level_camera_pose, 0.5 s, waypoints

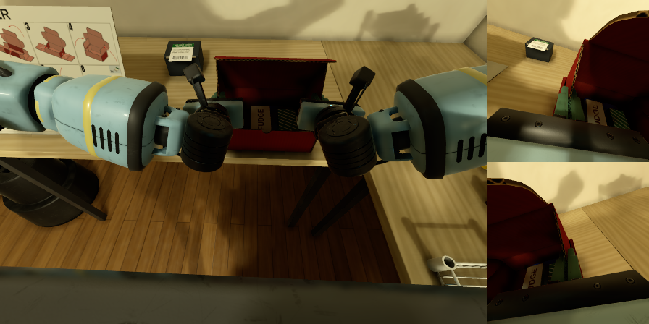R 172 307 387, 8 33 94, 99 4 -9, 3. L -56 309 397, 1 33 94, 100 -4 1, 3. Base. Head 2 56. Camera 1242, 0 83 56, 100 0 0
R543577347508533594599504491003 L486577349501533594600496501003 B500500500 E500500

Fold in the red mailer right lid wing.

R543577347509533594599504490022 L486577349500533594600496501005
